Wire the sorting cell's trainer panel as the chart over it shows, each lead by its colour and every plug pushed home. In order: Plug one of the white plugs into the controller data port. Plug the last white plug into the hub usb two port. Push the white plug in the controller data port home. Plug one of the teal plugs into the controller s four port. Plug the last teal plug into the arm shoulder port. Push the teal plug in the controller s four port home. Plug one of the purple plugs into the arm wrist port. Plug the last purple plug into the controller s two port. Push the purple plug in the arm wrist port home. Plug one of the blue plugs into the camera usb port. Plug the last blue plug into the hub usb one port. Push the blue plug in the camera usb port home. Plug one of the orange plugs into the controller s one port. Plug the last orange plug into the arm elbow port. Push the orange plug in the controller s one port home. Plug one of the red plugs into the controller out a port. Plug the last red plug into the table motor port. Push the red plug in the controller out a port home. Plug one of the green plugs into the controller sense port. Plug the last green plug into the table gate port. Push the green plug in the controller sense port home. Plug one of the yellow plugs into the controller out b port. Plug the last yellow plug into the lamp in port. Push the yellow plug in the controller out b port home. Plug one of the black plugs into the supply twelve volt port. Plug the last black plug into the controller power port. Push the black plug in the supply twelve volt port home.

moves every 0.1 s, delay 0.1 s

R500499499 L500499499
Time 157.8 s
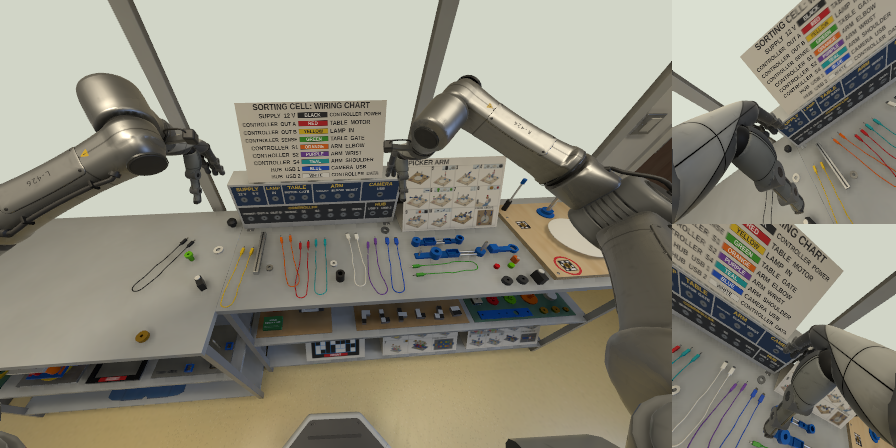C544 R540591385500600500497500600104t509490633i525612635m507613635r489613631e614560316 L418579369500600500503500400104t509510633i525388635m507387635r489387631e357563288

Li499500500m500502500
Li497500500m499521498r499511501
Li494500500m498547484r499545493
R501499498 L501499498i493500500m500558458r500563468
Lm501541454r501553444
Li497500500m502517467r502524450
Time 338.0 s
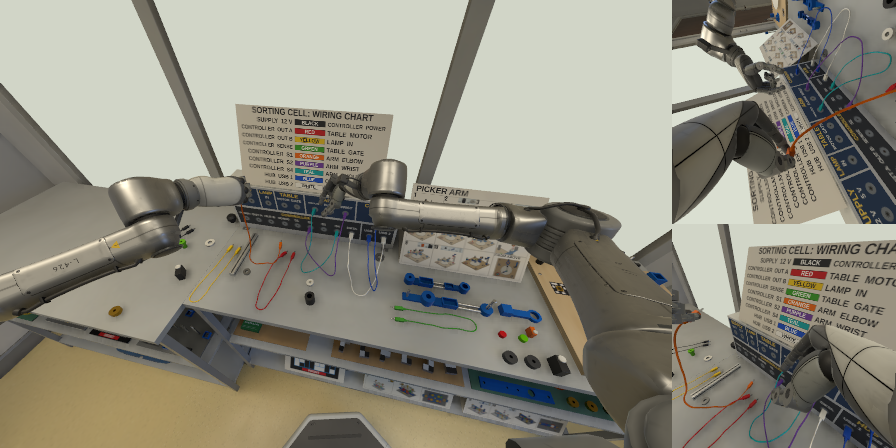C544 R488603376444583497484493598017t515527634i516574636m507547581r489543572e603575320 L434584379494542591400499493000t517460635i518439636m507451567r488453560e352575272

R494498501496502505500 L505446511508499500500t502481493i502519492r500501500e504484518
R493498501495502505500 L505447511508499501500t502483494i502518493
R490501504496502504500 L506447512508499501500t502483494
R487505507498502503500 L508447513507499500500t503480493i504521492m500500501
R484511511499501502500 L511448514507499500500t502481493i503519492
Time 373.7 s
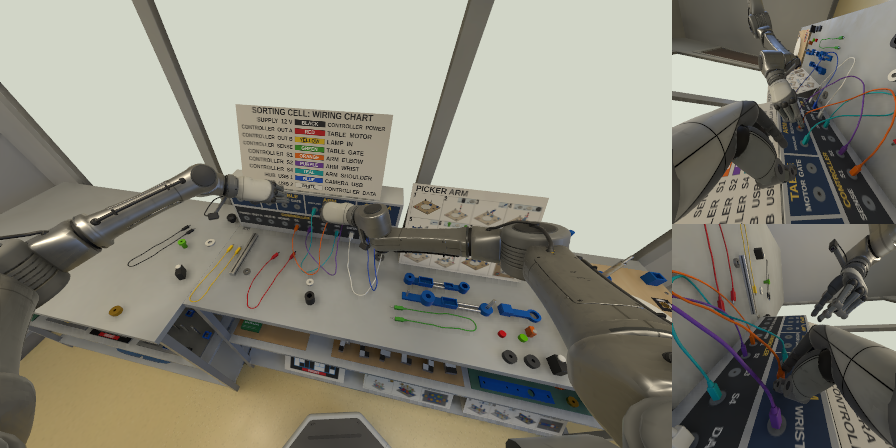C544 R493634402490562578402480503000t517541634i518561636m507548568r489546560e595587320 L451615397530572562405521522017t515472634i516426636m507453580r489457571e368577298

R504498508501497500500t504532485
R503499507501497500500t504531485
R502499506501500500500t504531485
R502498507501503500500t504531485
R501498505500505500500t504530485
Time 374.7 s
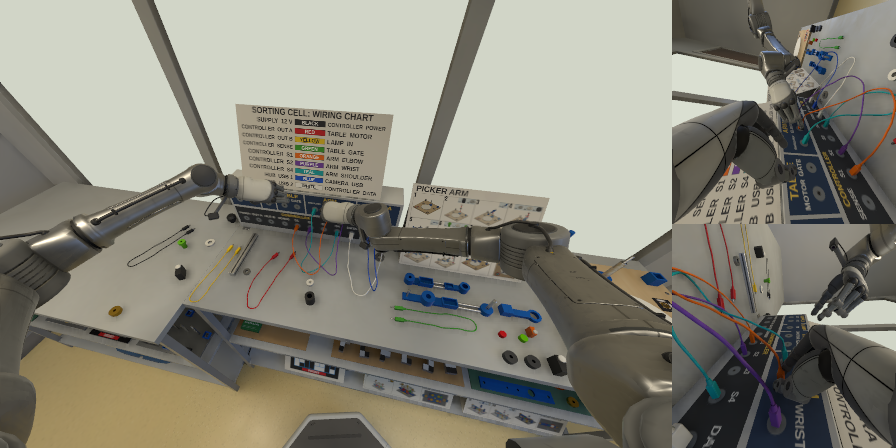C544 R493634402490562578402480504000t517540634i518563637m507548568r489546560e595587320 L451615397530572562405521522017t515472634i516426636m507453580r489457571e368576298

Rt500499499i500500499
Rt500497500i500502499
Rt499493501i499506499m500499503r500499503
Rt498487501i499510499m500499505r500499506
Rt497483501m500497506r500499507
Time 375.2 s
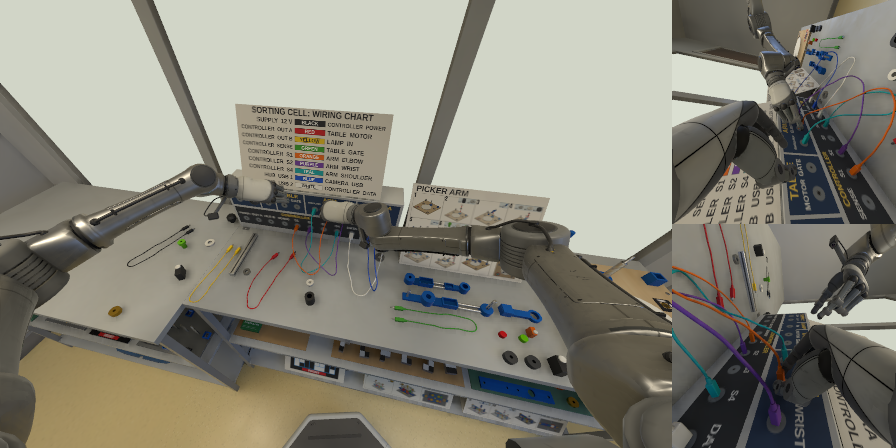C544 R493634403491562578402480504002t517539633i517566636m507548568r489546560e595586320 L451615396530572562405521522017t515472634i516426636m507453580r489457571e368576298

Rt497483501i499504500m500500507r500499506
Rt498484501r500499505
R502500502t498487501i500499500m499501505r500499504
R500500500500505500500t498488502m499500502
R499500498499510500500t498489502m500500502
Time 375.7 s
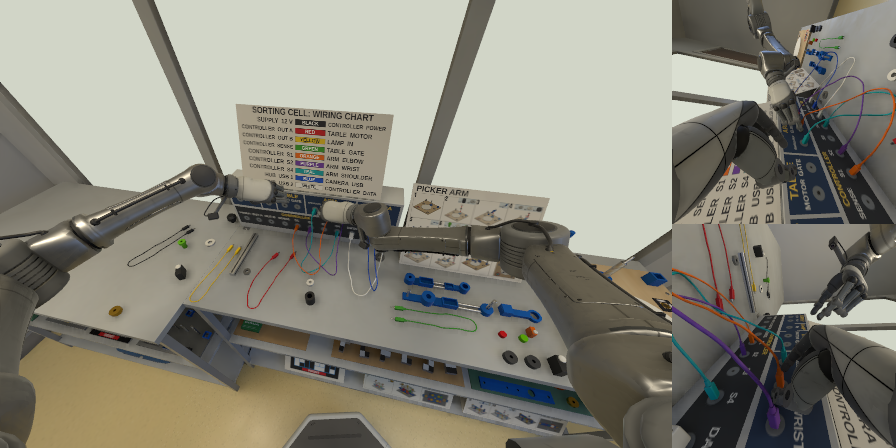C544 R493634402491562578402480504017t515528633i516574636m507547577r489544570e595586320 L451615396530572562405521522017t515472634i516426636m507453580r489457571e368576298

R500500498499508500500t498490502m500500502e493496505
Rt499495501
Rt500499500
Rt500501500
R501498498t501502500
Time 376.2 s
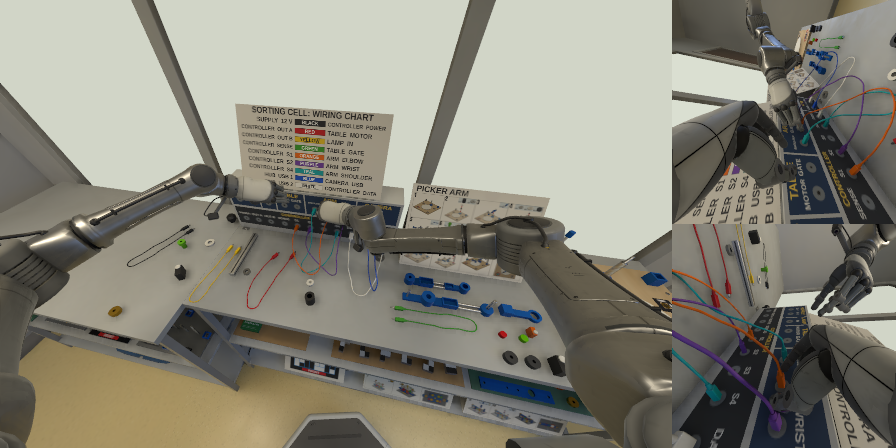C544 R492634402498563578403480514024t513520635i516574635m507547580r489544571e593585322 L451615396530572562405521522017t515472634i516426636m507453580r489457571e368576297

R501496495t501503500
R500492491500501500500t501504500
R499486485500502500500t501506500
R497480479500503500500
R497473475t501504499
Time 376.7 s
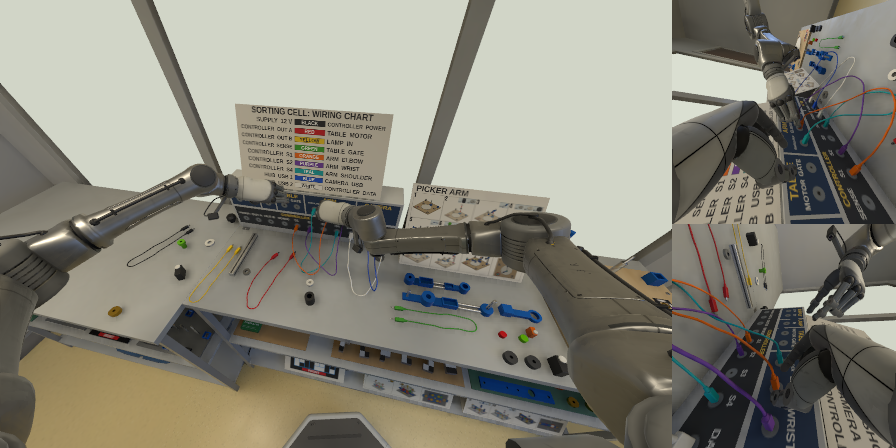C544 R492630398500563578403480516018t514526635i516574635m507547580r489544571e594582322 L451615396530572562405521522017t515472634i516426636m507453580r489457571e368576297

R497467475499502501500t500501499 L500499498i500502500
R497467478497503503500 L499501497501501501500i500501500
R497470481495505505500t500499500e501480505 L497503496501502501500t500492499i501509498m500500499r500500499
R497479486493506507500 L496506494502503502500t500500501i500502500m500500501r500500501
R499486489490508509500 L494508493502504502500t500501500
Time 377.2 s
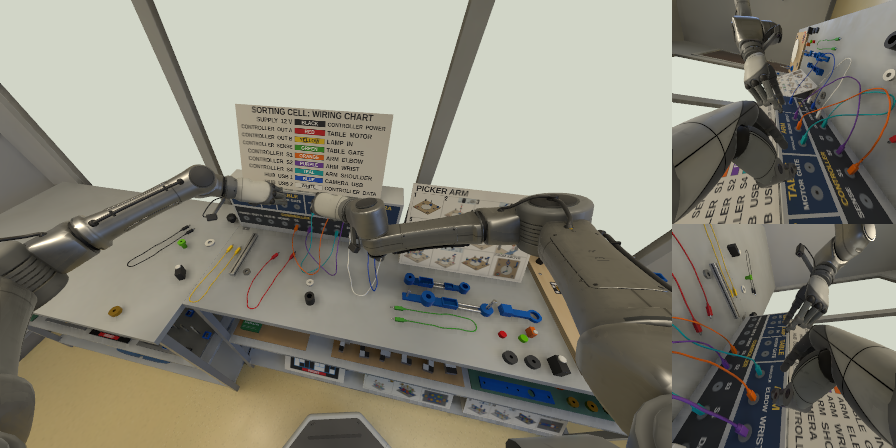C544 R490615387501566575406476522017t515527634i516574635m507547580r489544571e598573324 L450616395531572562405520524011t515469634i517431635m507453579r489457571e368577297

R500491491489509511500 L494510492502505502500t501492498i501508498m500500499r500499499
R500492492489509511500 L494509491502505502500t500499500i499499500m499500500r500499500
R500494492489509511500 L494510491502505503500
R501494492488509512500 L493509491502505503500m500500501r500500501
R501494492488510512500 L493510492502505502500
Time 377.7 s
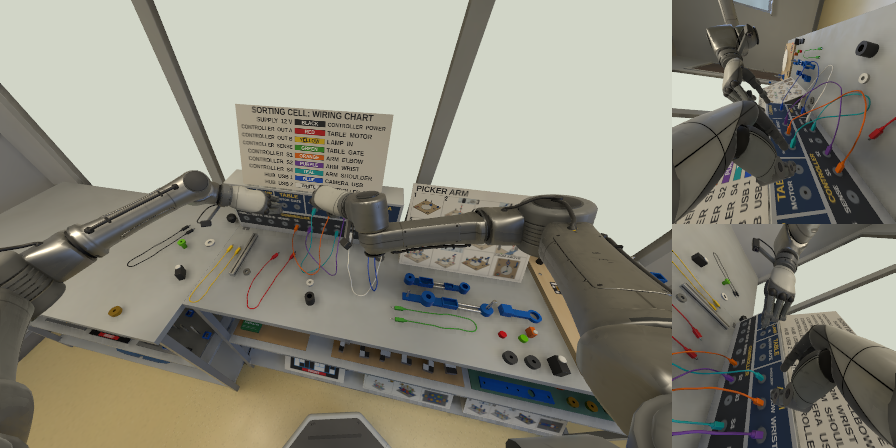C544 R489612381496581558418464545017t515527634i516574635m507547580r489544571e599574323 L446622391534571562407514534011t515469634i516430635m507453580r489456571e366580294

R501493492489510511500 L493510492502505502500i500499500
R500494492489509511500 L493510492503505503500
R501494492489509512500 L493509492503505503500
R501494492488509512500e501504498 L494509492502505502500
R501494492488509511500 L494509491502505502500
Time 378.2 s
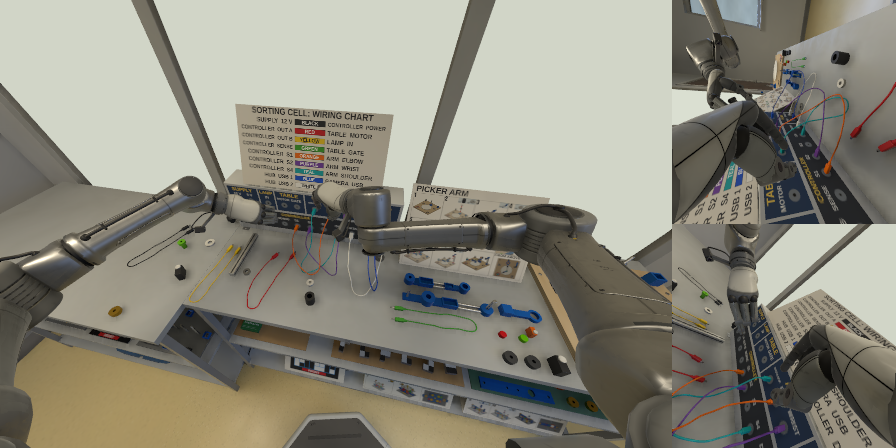C544 R489610378487589543434460564017t515527634i516574635m507547580r489544571e599577321 L442627388536569563410509542012t515469634i516430635m507453580r489456572e366583291

R501494492489510511500 L493510492502505503500
R501494492489510511500 L493510492502505503500
R501494492489509512500 L493509492502505502500
R501495492488509512500 L493510491502505502500
R501495491488509511500 L494512492502504502500
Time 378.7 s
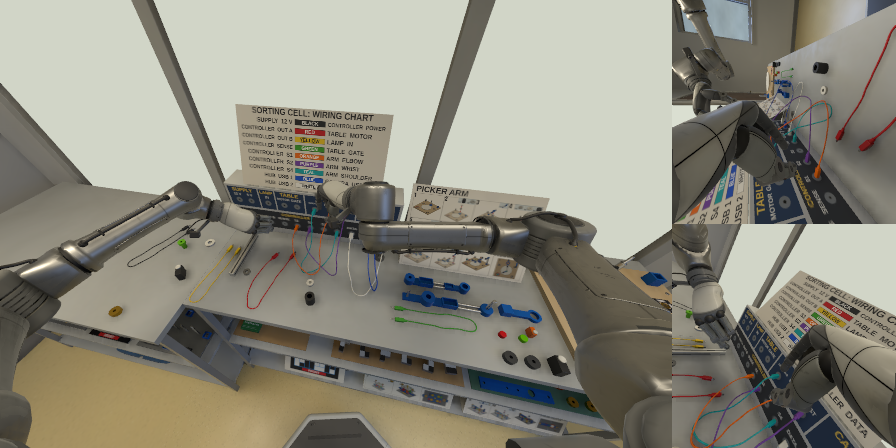C544 R488607373472593525457465583017t515527634i516574635m507547580r489544571e600582319 L438633384540568562414504551012t515469634i516430635m507453580r489456572e365585288

R502495492489509510500 L495514493502504502500e501503500
R502496493491508509500 L496519494502503502500
R501497494492506508500 L497526496501502502500
R501497495494505507500 L499534497
R501497496495505506500e500501499 L500537499
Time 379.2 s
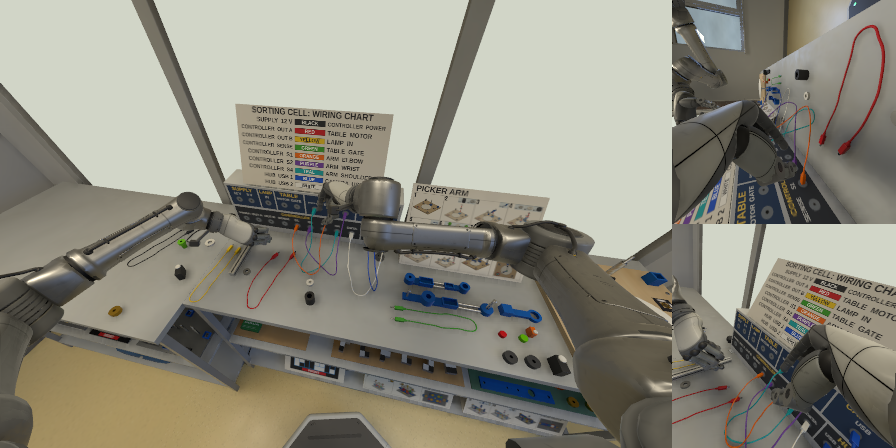C544 R488605370461591515472473592017t515527634i516574635m507547580r489544571e600585318 L436643382541568561417500555012t515469634i516430635m507453580r489456572e365588287

R501497496495504505500e501501499 L501537499
R501497496495503504500 L501534499
R501498496496503503500 L501526498
R501498497498502502500 L501517498
hold
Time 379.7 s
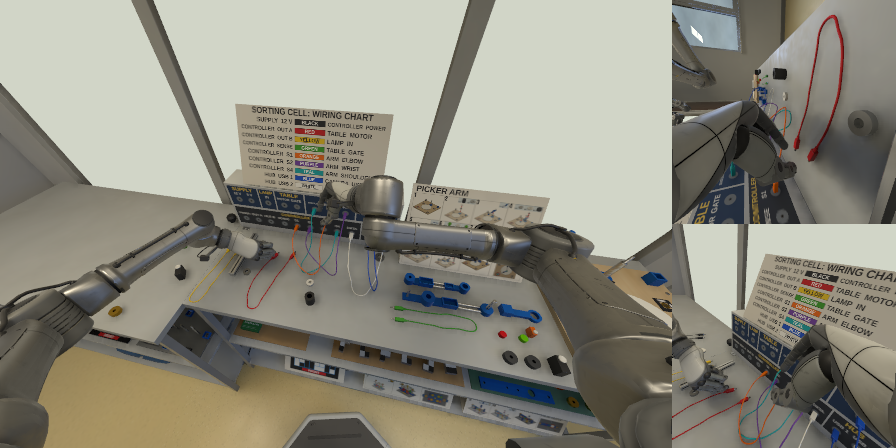C544 R488605368455589510480479596017t515527634i516574635m507547580r489544571e600586317 L436660382541568561417500555012t515469634i516430635m507453580r489456572e371598287

R501499498500500501500 L501502499
hold
hold
L501503501500502500500
L502508503501503500500
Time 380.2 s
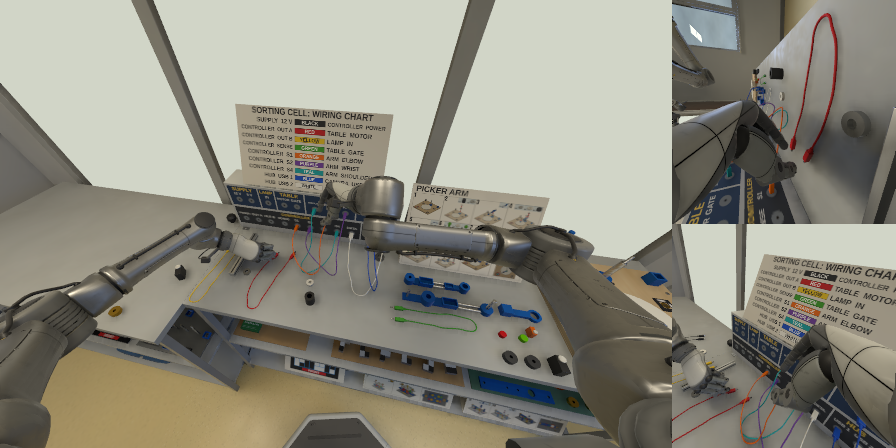C544 R488605368454588510481479596017t515527634i516574635m507547580r489544571e601587317 L436663382541568561417500556012t515469634i516430635m507453580r489456572e372599288

L504513505501504500500
L505515505500504501500
L504515503e515504513
R501499499 L503513501
L502509500
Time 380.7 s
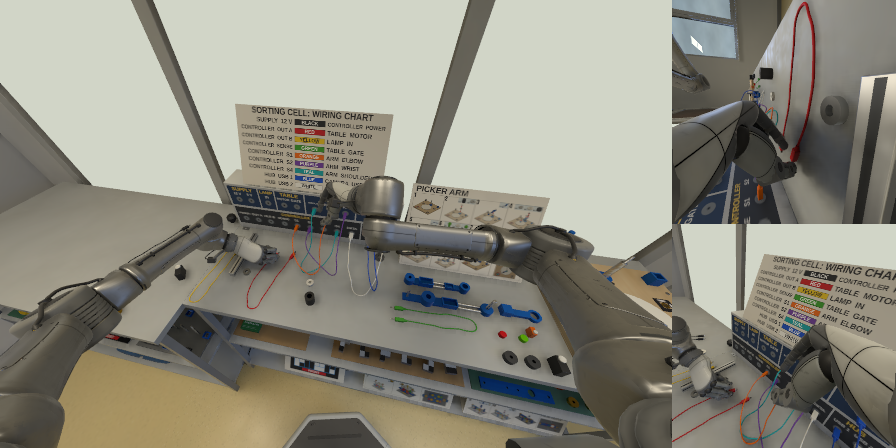C544 R488605368454588510481479596017t515527634i516574635m507547580r489544571e600587317 L437670384544568559420500560012t515469634i516430635m507453580r489456572e378602292

L501506500
hold
hold
L501501499
Lt500498500i500501500
Lt501495500i501504500
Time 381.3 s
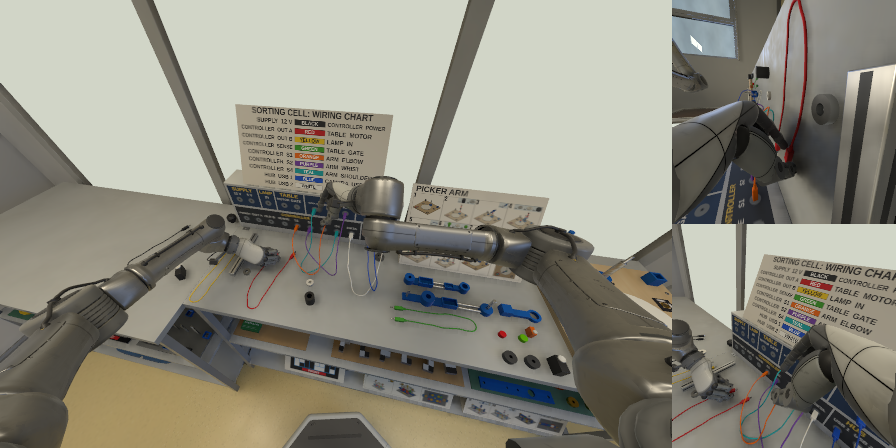C544 R488605368454588510480479596017t515527634i516574635m507547580r489544571e600587317 L438672385544567559420500560012t515469634i516429635m507453580r489456572e380603293

hold
Lt501495500i501505500
Lt501495500i501505500
Lt501495500i501506500
Lt501494500i501507500
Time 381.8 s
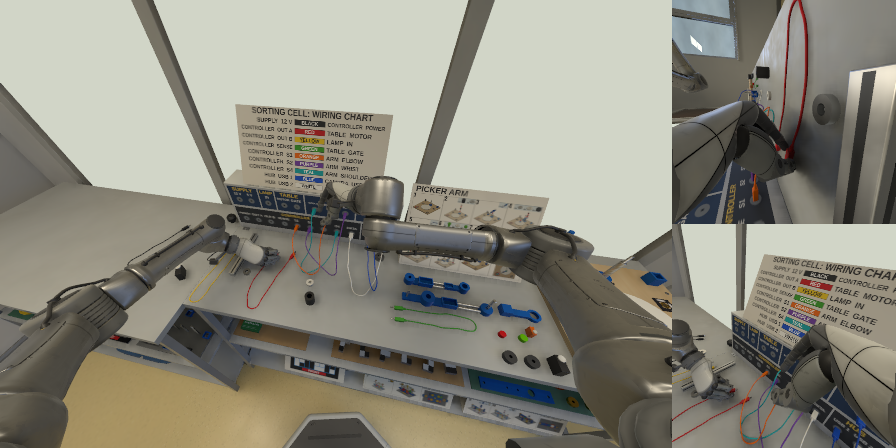C544 R488605368454588510480479596017t515527634i516574635m507547580r489544571e600587317 L438672385544567559420500560006t516464635i516432636m507453580r489456572e380603293

Lt501494499i501508499
Lt501493499i501509499
Lt501493499i501509499
Lt501493498i502509497
Lt502481492i504521491m500500497r500500497
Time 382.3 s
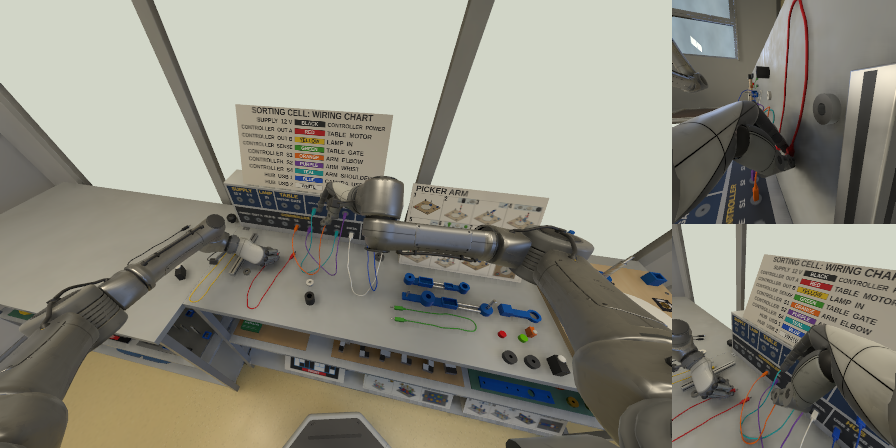C544 R488605368454588510480479596017t515527634i516574635m507547580r489544571e600587317 L438671385544567559420499560000t517460635i517437637m507453580r489456572e380603293

Lt504469486i507532484
Lt504466483i507534482m500500496r500500497
Lt504467484m500500497r500500497
Lt504468484m500500497r500500497
Lt504468485m500500497r500500497
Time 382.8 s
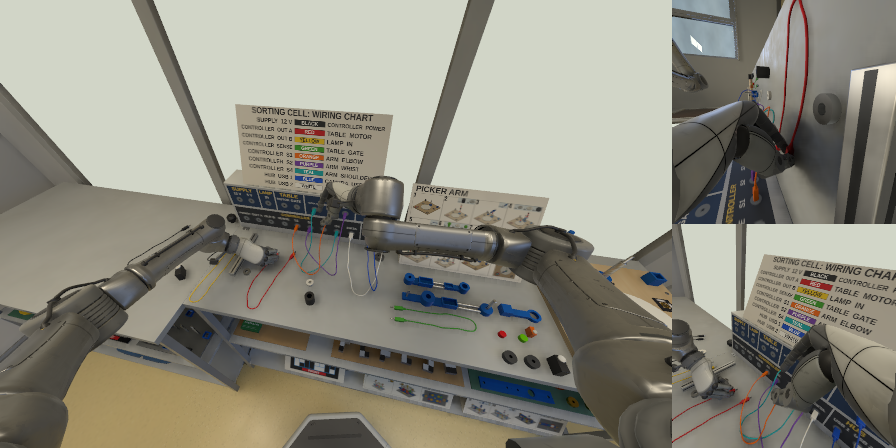C544 R488605368454588510480479596017t515527634i516574635m507547580r489544571e600587317 L438672385544567559420500560000t517458634i517438636m507452575r489456567e380603293

Lt504468485m500500497r500500497
Lt504468485m500500497r500499497
L499501499t504468485m500500497r500499497
L499496499t504468485m500500497r500499497
L500488499t503468485m500500497r500499498
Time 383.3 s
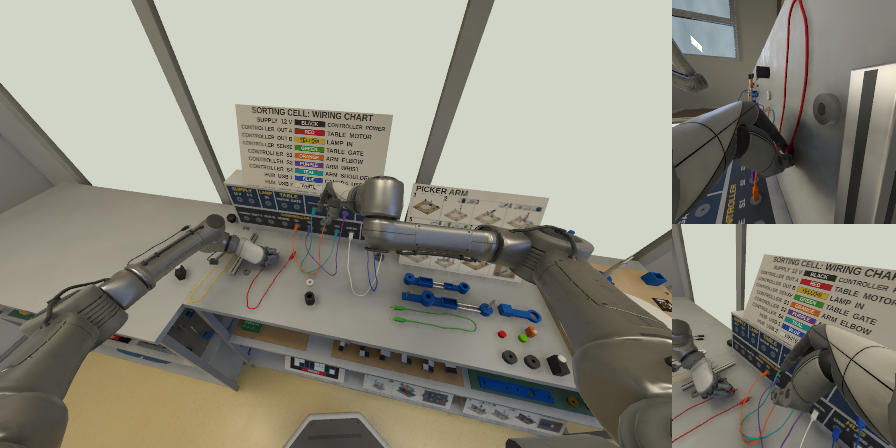C544 R488605368454588510480479596017t515527634i516574635m507547580r489544571e600587317 L438671384544568559420500560000t517458634i517438636m507452570r489455562e380603293

L501474498t503471487i506532484m500499497r500499498
L501463498501499499500t502479492i505524490
L501455497503498499500t501484494i503519492m500499498r500499499e481481495
L501450497504496498500t502480492i504522490m500500499e479479492
L501446497505495498500t502476491i505525489e478479489
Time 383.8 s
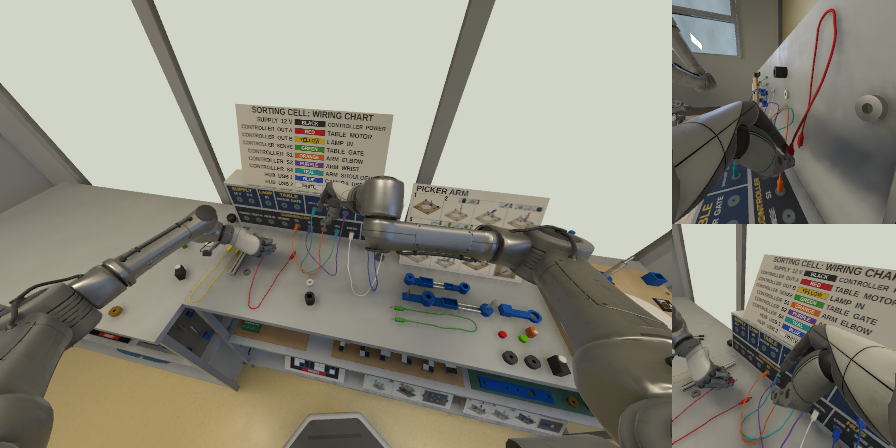C544 R488605368454588510480479596017t515527634i516574635m507547580r489544571e601587317 L438655384543566562419498558000t517459634i517438636m507451567r489454560e373597290

L501446497507494498500t503473488i506528487e479480488
R501499499499501500500 L501445498508493497500t503470486i506531485m500500501e480479488
R502498499499501501500 L502444498508493497500t504467484i507534482
R502498498498501503500 L503445498508493497500t504467484
R503499498496502504500 L505445499508493497500t504468484
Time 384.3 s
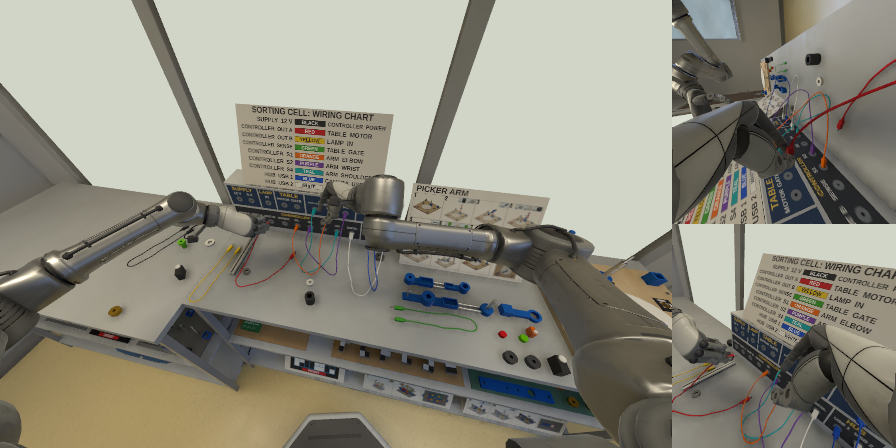C544 R488604368453588509482480596017t515527634i516574635m507547580r489544571e601587317 L438624384536555575411495546000t517459634i517438636m507451568r489453560e359582282

R503498498495502504500 L506445500508493497500t504468484e489476495
R503498498495502505500 L506445500508493498500t504468485e490472497
R503498498495502505500 L506445500508493498500t503471487i506531485
R503499497495503505500 L506445500508493497500t503470486i506533483
R503498497495503505500 L506445500508493497500t504468485i507534482
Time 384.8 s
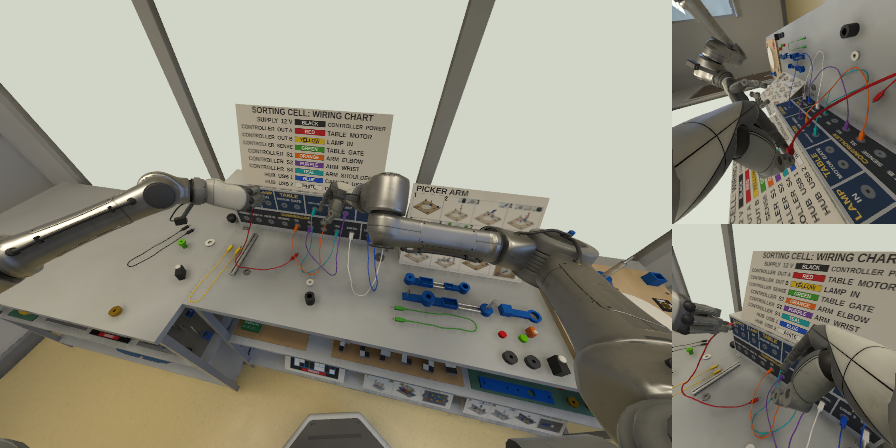C544 R489604367446584504486487598017t515527634i516574635m507547580r489544571e602588315 L440598385528545585406493534000t517458634i517438636m507451568r489453560e354571280

R502498498494502505500 L507445500508493497500t504468485
R503498498494502505500 L507445500508493498500t503468485
R503499498495502505500 L507446500508493498500t504468485
R501500499496502505500 L507446501509492497500t503468485
R498502502496502504500 L509446502509492497500t503468485
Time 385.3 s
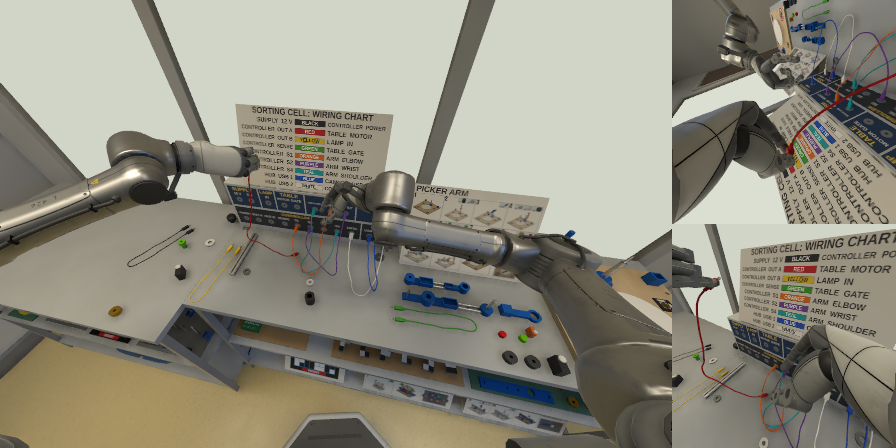C544 R489603367438579498492496600017t515527634i516574635m507547580r489544571e604591313 L443567386517530594402494520000t517458634i517438636m507451568r489453560e353564280

R493509507497502503500 L512447503508493498500t503468485
R488516512498501502500 L514448505508493498500t503468485
R482523517 L518448507508493498500t503468485
R479526520e475511507 L520449507508493498500t503468485
R478527521 L520449507508493498500t503471487i506531485
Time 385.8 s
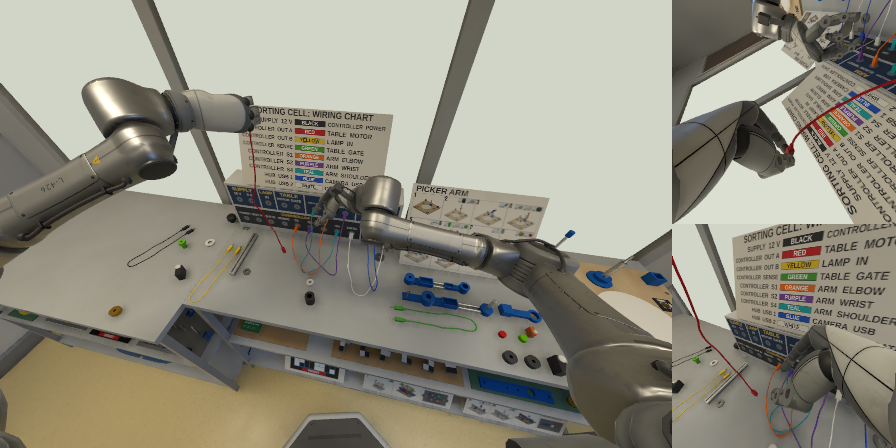C544 R482612374436577495493500600017t515527634i516574635m507547580r489544571e595596315 L450539389506517598400496506000t517458634i517438636m507451568r489453560e361565293

R478527520 L520449507507493498500t503470486i507533483
R479526519 L520450506507493498500t503468485i507534482
R481523518 L518455505507494498500t503468485
R486517514 L514466504505495498500t503468485
R490511508 L510477502504497499500t503468485
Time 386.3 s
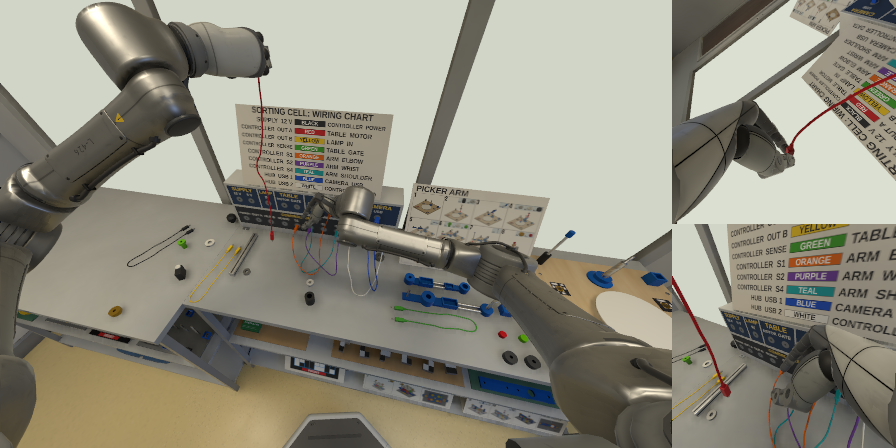C544 R471625384436577495493500600017t515527634i516574635m507547580r489544571e583601317 L458516393495506600400499495000t517458634i517438636m507451568r489453560e374560307

R495505503 L506488500t503468485
Lt502475489i505528487m500500499
Lt501483494i504520492
Lt501486495i503518493
Lt501485495
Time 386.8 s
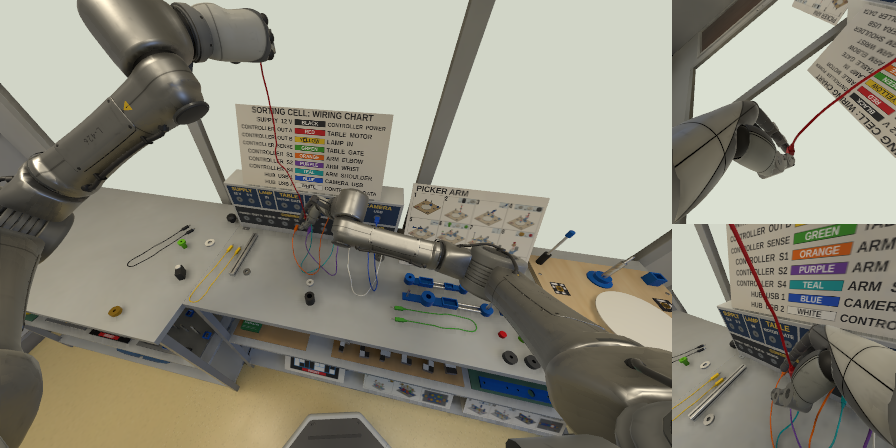C544 R470627385436577496493500600017t515527634i516574635m507547580r489544571e581602317 L459513394494504600400500494000t517459634i519438636m507451567r489453560e376559309

Lt501485495
Lt501484495
Lt501484494m500500501
Lt501484494
Lt501484494
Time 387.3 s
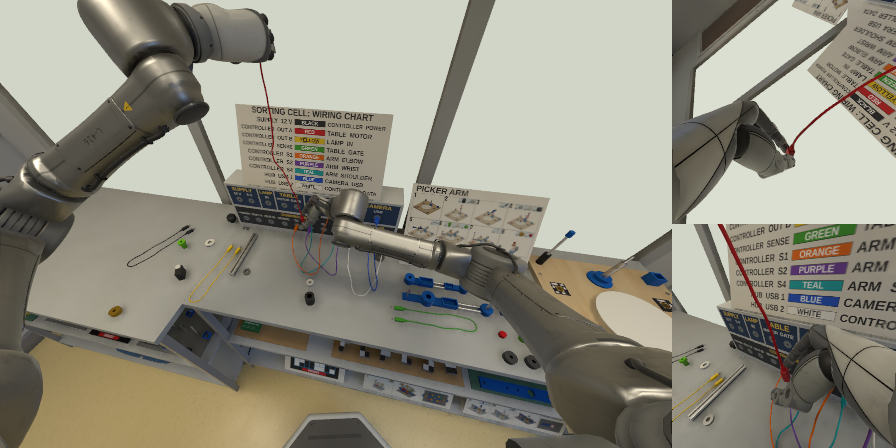C544 R470627385436577496493500600017t515527634i516574635m507547580r489544571e581602317 L459513394494504600400500494000t517460634i518438636m507451568r489453560e376559309

Lt502484495
Lt502484495i502517494
Lt502484495
Lt502484494
hold
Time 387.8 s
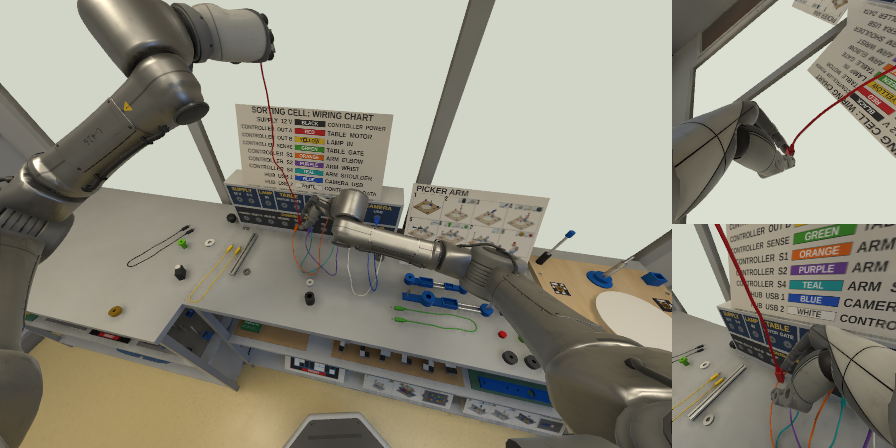C544 R470627385436577496493500600017t515527634i516574635m507547580r489544571e581602317 L459513394494504600400500494000t517460635i517438636m507451568r489453560e376559309

hold
hold
hold
hold
R500499501500497500500
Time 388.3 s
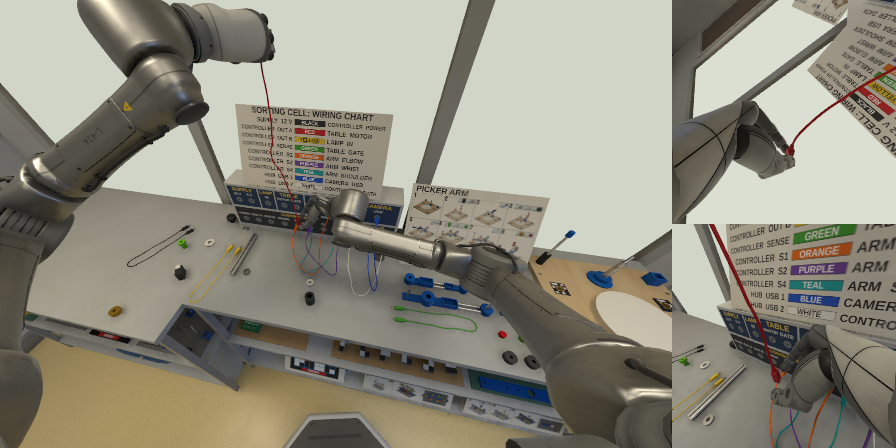C544 R470627385436577496493500600017t515527634i516574635m507547580r489544571e581602317 L459513394494504600400500494000t517460634i517438636m507451568r489453560e376559309

R499500503500494500500
R498501506499490500500
R497502508499487500500e500474515
R497500507500488500500
R498499505500492500500
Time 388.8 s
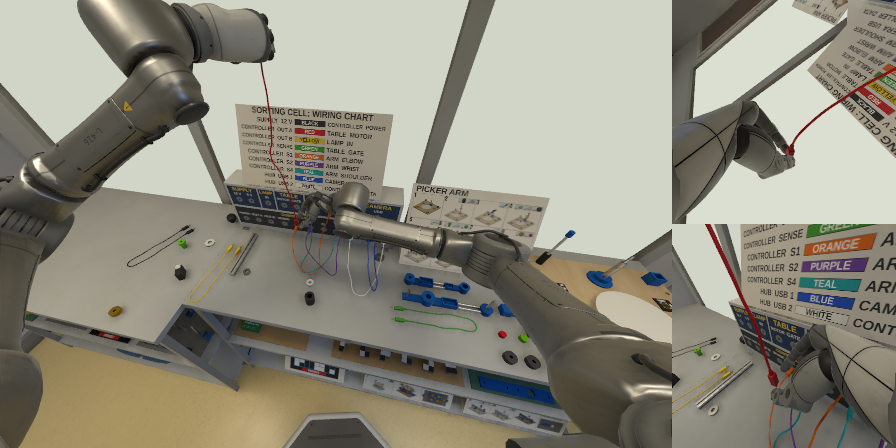C544 R468628388438577484476501597017t515527634i516574635m507547580r489544571e581593322 L459513394494504600400500494000t517460634i517438636m507451568r489453560e376559309

R500498502500496500500
hold
hold
hold
hold
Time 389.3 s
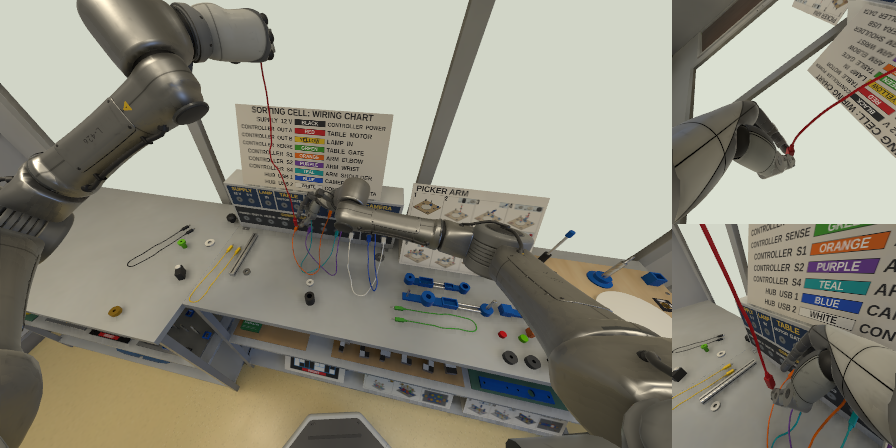C544 R468628389438577482473501596017t515527634i516574635m507547580r489544571e581591323 L459513394494504600400500494000t517460634i517438636m507451568r489453560e376559309

hold
hold
hold
hold
hold
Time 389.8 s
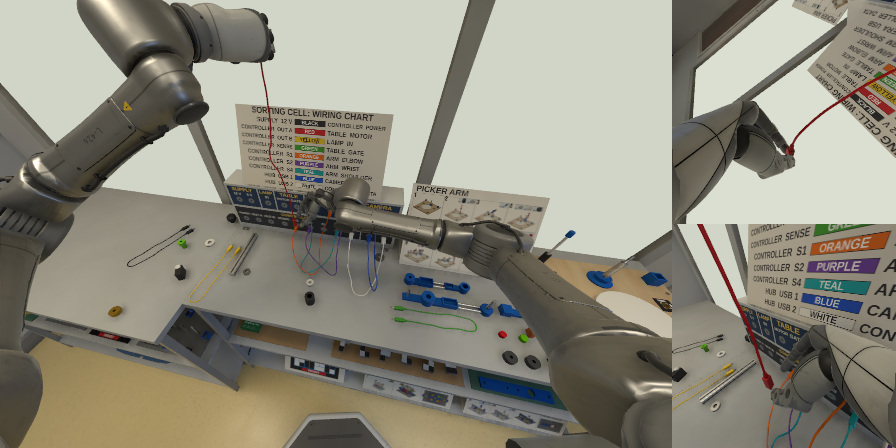C544 R468628388438577482473501596017t515527634i516574635m507547580r489544571e581591323 L459513394494504600400500494000t517460634i517438636m507451568r489453560e376559309

hold
hold
hold
R499499496
R498498493500499501500
R496498490
